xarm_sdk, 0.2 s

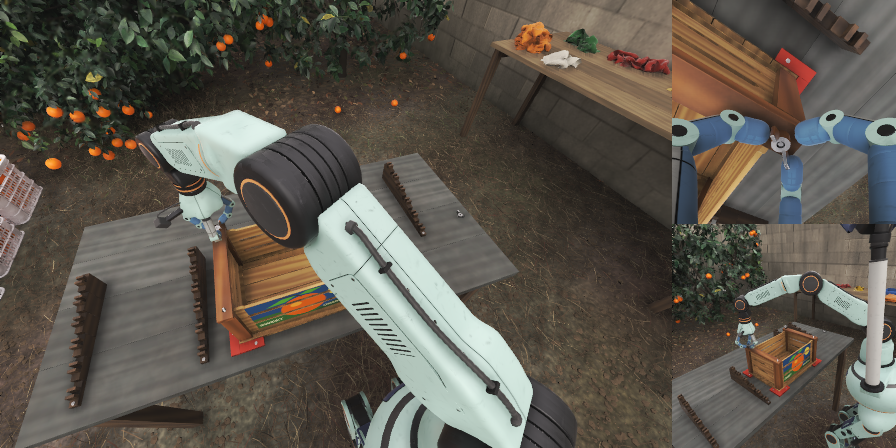R 526 347 182, 0 0 -100, 100 7 0, 26, tips 0 -21 133, 17 8 132, -16 17 131. Base. Head -18 52. Camera 44 187 721, 59 -20 -79, -32 -95 0
arm.set_servo_cartesian([525.9, 346.8, 181.6, 179.9, -0.1, 94.1])
arm.set_gripper_position(154)
arm.move_thumb(0.0, -21.1, 132.7)
arm.move_index(16.9, 8.4, 132.1)
arm.move_middle(-15.5, 16.7, 131.4)
base.move(0.0, 0.0, 0.0)
head.move(-18.5, 51.9)

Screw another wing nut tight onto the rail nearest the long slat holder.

arm.set_servo_cartesian([525.3, 345.8, 181.8, 179.9, -0.2, 94.1])
arm.set_gripper_position(176)
arm.move_thumb(0.0, -19.8, 132.6)
arm.move_index(16.6, 9.3, 132.7)
arm.move_middle(-26.0, 9.9, 133.1)
base.move(0.1, -0.2, 0.0)
head.move(-18.4, 51.9)
